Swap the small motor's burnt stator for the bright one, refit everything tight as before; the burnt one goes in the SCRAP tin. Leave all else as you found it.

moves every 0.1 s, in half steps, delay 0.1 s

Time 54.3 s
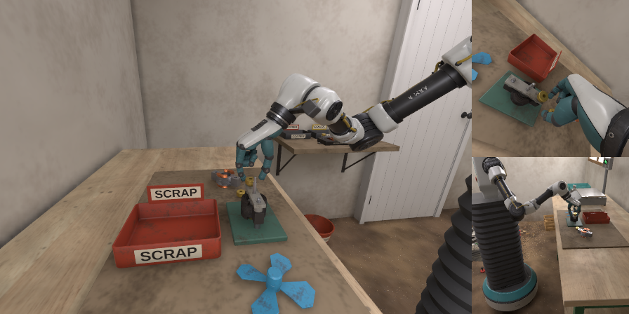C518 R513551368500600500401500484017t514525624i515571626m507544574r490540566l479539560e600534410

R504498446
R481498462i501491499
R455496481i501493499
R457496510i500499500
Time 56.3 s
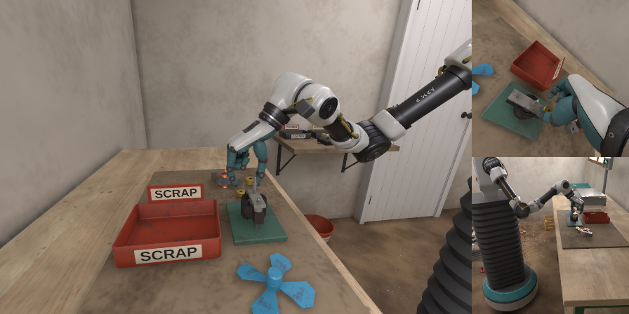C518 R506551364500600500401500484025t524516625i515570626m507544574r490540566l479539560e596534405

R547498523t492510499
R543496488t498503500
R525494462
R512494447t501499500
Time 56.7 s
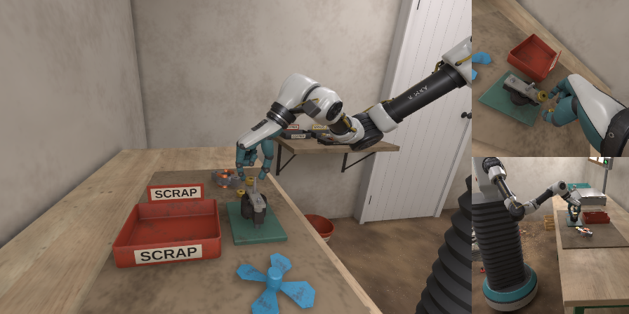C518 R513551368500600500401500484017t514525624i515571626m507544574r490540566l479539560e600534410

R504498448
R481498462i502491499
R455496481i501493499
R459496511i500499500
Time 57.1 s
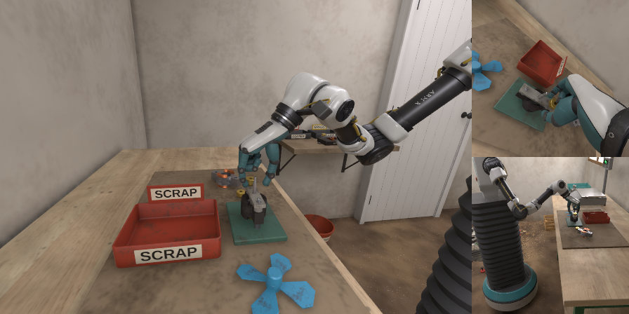C518 R511551360500600500401500484017t515524624i515569625m507544574r490540566l479539560e597538397

R480498533
R493498548
R495498548t494502500
R495498536
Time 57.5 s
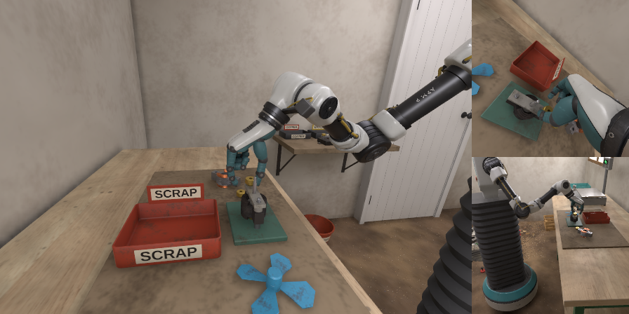C518 R506551364500600500401500484025t524516625i515569626m507544574r490540566l479539560e596534404

Rt492511499
R500498500t496506499
R503496494t500501500
Rt501499500
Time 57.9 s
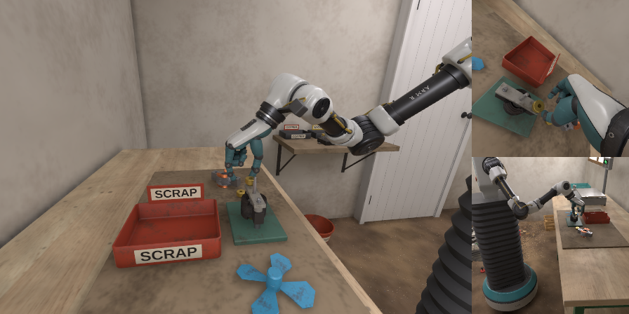C518 R505551369500600500401500484016t513525624i515569626m507544574r490540566l479539560e596533407

hold
hold
R504498503
hold
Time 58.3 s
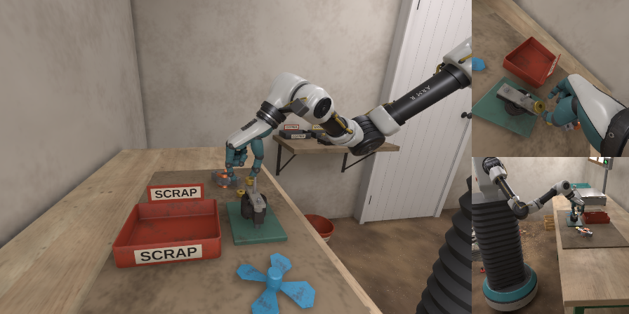C518 R505551368500600500401500484017t514524624i515569626m507544574r490540566l479539560e596533407

hold
hold
R530494504
R554494504
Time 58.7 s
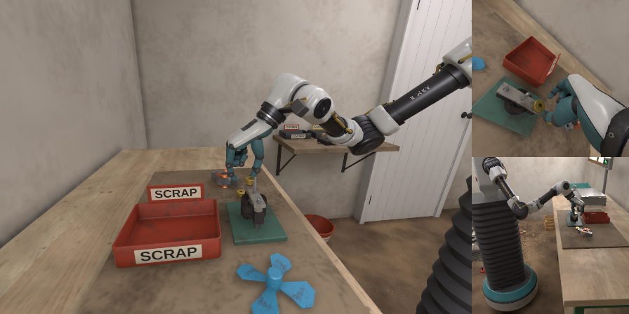C518 R506551369500600500401500484017t515524624i515569626m507544574r490540566l479539560e597532409

R549496489
R525496466
R507496452
R502498445
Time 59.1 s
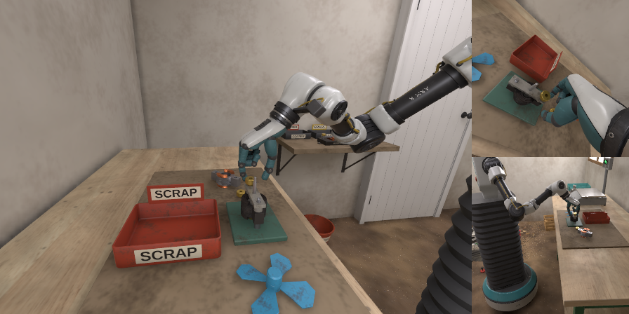C518 R513550367499600500401499485021t515524624i513576626m507544574r490540566l479539560e600535408

R481498458i502491499
R459496478i501491499
R461496511i500498500
R480498533i500501500
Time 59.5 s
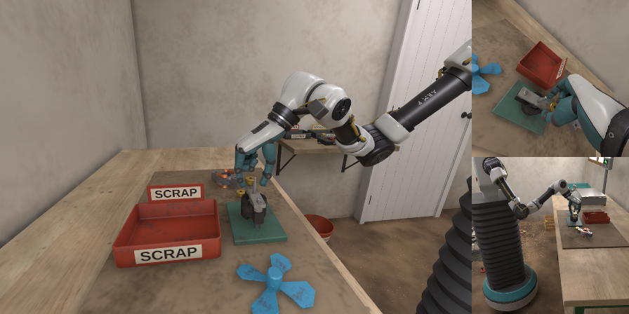C518 R508550360500600500401500484017t515524624i515568625m507544574r490540566l479539560e596537397

R493496548
R499496549
R522498537t493507499
R546498517t495508499
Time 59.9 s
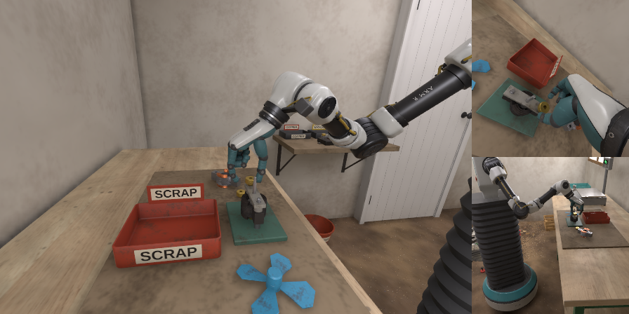C518 R507550368500600500401500484021t516521625i515570625m507544574r490540566l479539560e597532410

R543496486t499502500
R525494464
R509494451t501499500
R504498448
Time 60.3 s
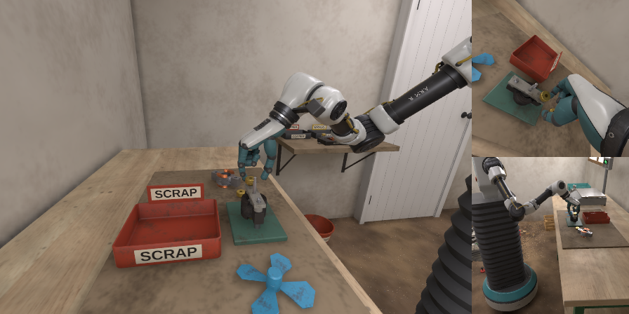C518 R513550367500600500401500485020t514525625i513576626m507544574r490540566l479539560e600535407

R481498460i502491499
R457498480i501492499
R459496511i500498500
R482498533i499501500
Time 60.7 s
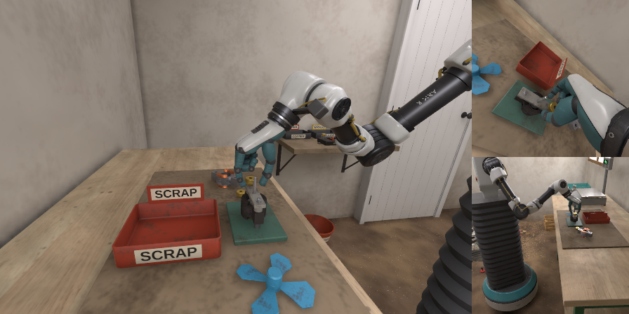C518 R508550360500600500401500484016t515524624i515568625m507544574r490540566l479539560e596537397

R495496546i500501500
R501496549i500501500
R521498539t493506499
R543496518t494508499
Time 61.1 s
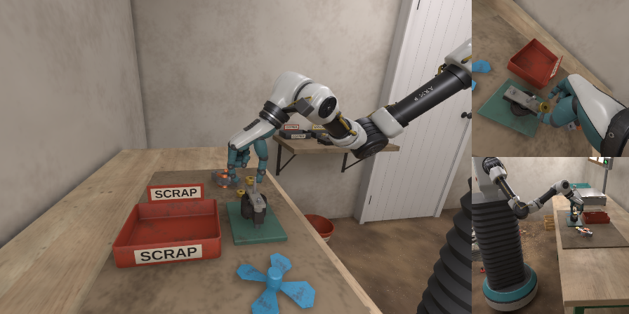C518 R507550368500600500401500484021t517521625i515569625m507544574r490540566l479539560e597532410

R543496486t498502500
R525494462t499500500
R512496449t501499500
R504498448
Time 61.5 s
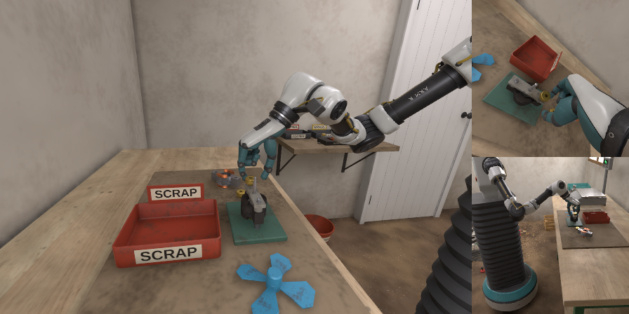C518 R513550366499600500401500484020t514524624i513576626m507544574r490540566l479539560e600535407

R481498462i502491499
R457498482i501492499
R459496511i500498500
R482498533i499501500
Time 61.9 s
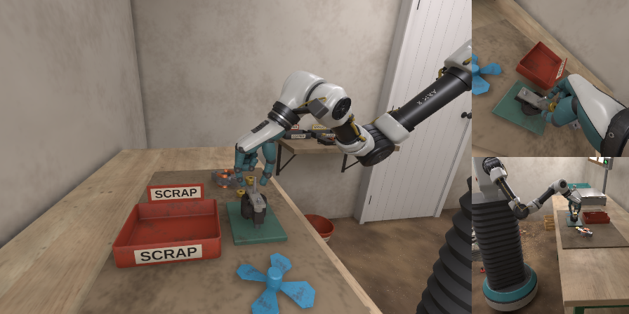C518 R508550360500600500401500484017t515524624i515568625m507544574r490540566l479539560e596537397

R495496546i500501500
R499496549i500501500
R521498539t493506499
R545498519t494508499
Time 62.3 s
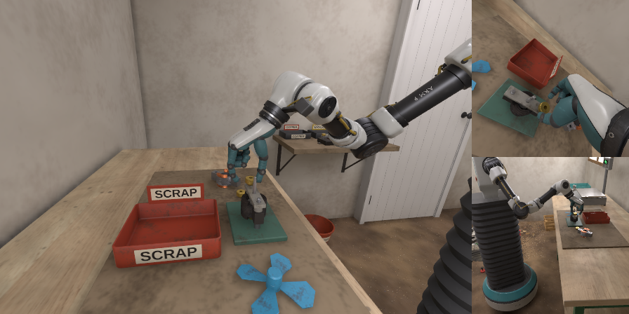C518 R507550368500600500401500484021t516520625i515569625m507544574r490540566l479539560e597532409

R545496486t499502500
R525494462
R510494449
R504498448
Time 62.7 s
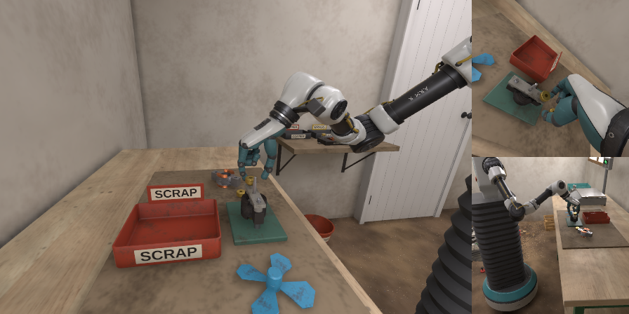C518 R513550366499600500401500485021t514524624i513576626m507544574r490540566l479539560e600535407

R481498462i502491499
R457498482i501492499
R461496511i500498500
R482498533i500501500
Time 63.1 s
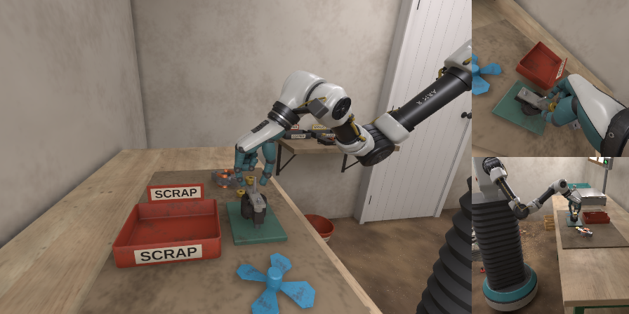C518 R508550360500600500401500484017t515524624i515568625m507544574r490540566l479539560e596537397

R495496546
R499496549
R521498539t493506499
R546498517t494508498
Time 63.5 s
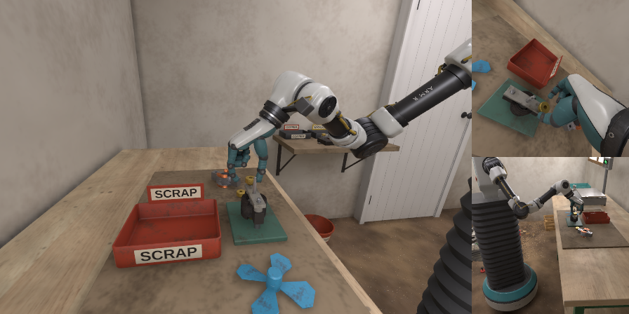C518 R507550368500600500401500484020t516521625i515570625m507544574r490540566l479539560e597532410

R543496486t499502499
R523494462
R509494451t502499501
R506498448t501499501i501496500
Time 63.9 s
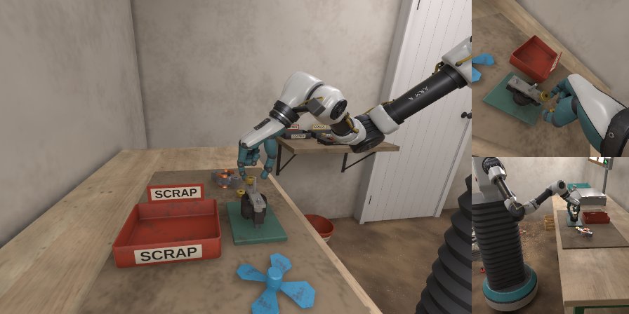C518 R513550366500600500401500484020t514525624i514576626m507544574r490540566l479539560e600535407

R483498462i502491500
R457498482i501492500
R459496511i500498500
R480498533i499501500
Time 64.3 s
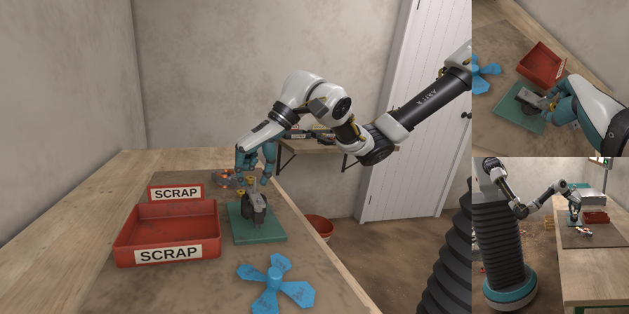C518 R508550360500600500401500484017t515524625i516568626m507544574r490540566l479539560e596537397

R495496546
R495496548i500501500
R496498534t493506499
Rt493509498
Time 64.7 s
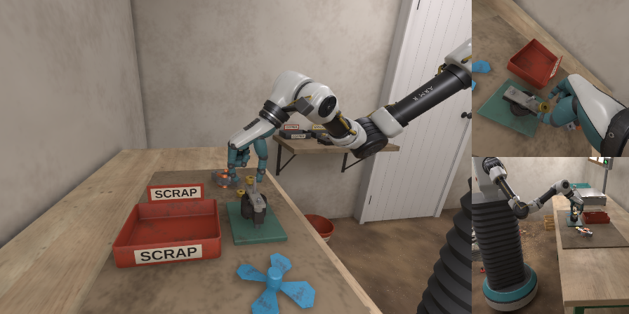C518 R506550368500600500401500484021t517520625i515569626m507544574r490540566l479539560e596532407

R500498498t498503499
Rt500501500
Rt502499501
hold
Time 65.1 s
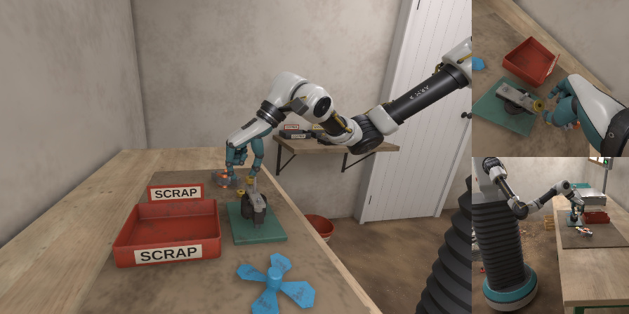C518 R506550369500600500401500484016t514525624i515569626m507544574r490540566l479539560e596532407

R508496500
R530498504
R550498503
R543496488
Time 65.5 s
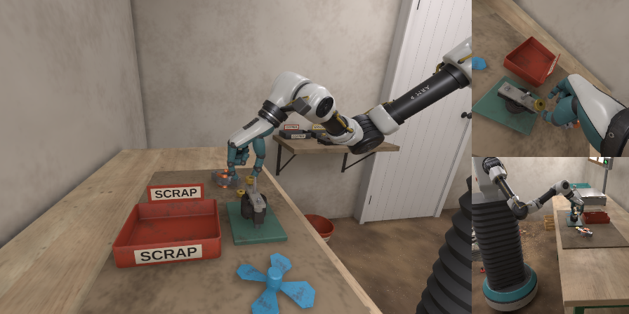C518 R509550369500600500401500484017t515524625i515569626m507544574r490540566l479539560e599531413

R522494468
R509496453
R504498448
R483498458i502491499
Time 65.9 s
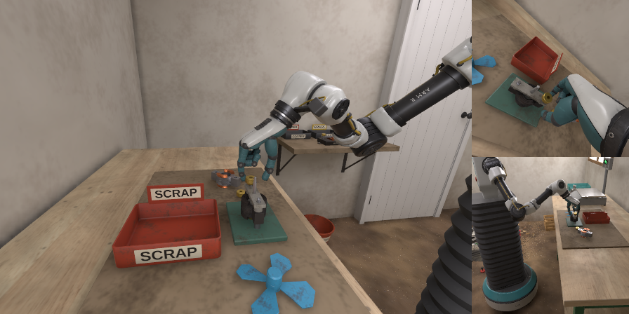C518 R513550364500600500401500484021t515524625i514577626m507544574r490540566l479539560e600537404

R461496480i501492499
R464496509i500498500
R482498533i500501500
R494498546
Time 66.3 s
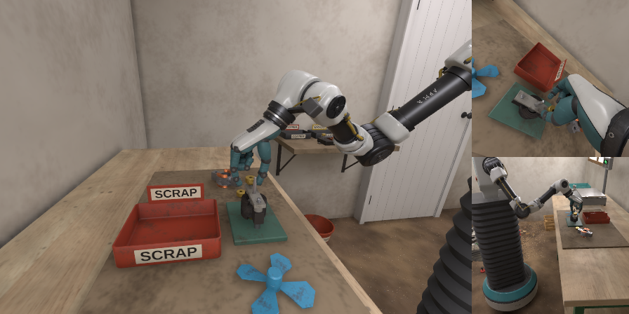C518 R507550361500600500401500484018t517523625i515569626m507544574r490540566l479539560e596536400

R499496547t495501499
R520498536t493506499
R542496516t494507498
R541496487t499502500
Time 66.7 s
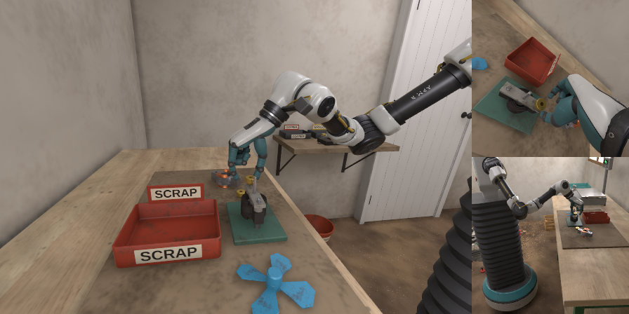C518 R509550370500600500401500484018t515523625i515570625m507544574r490540566l479539560e599531413

R523494462
R509496451t502499500
R504498448t501499500
R483498462i501492499
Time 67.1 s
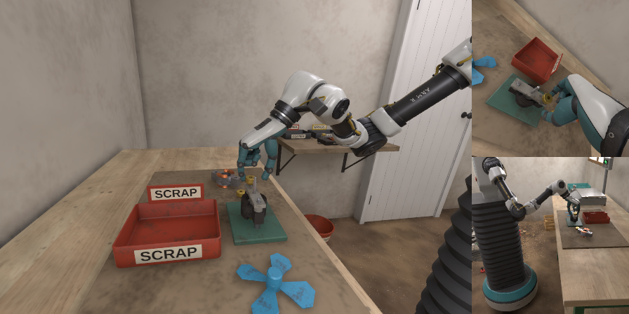C518 R513550364500600500401500484020t515524624i514576626m507544574r490540566l479539560e599537403

R461498482i501493499
R464496509i500499500
R484498534
R495496546
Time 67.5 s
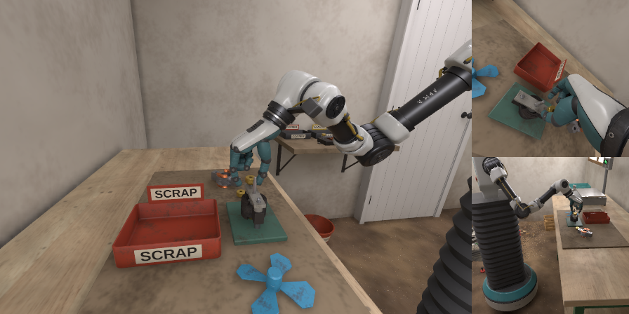C518 R507550361500600500401500484018t517523625i515569625m507544574r490540566l479539560e596536400

R499496547t495502500
R520496534t493506499
R542496514t496506499
R541496487t499502500
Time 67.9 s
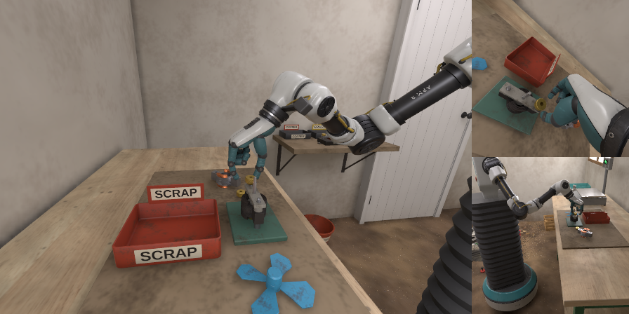C518 R509550369500600500401500484018t515523624i515570625m507544574r490540566l479539560e599531413

R523496464t501500500
R511496451
R506498448
R483498460i502492499
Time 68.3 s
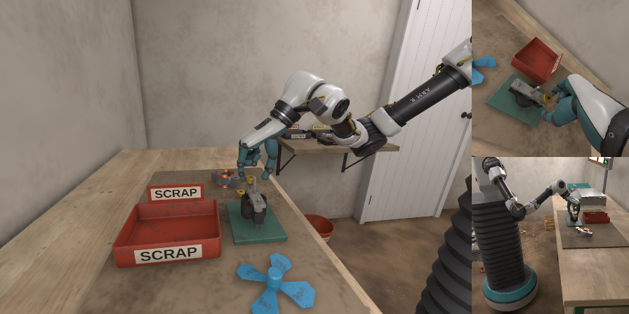C518 R513550364500600500401500484021t515524624i514577626m507544574r490540566l479539560e600537404

R461498482i501492499
R461496511i500498500
R482498533i500501500
R495496546
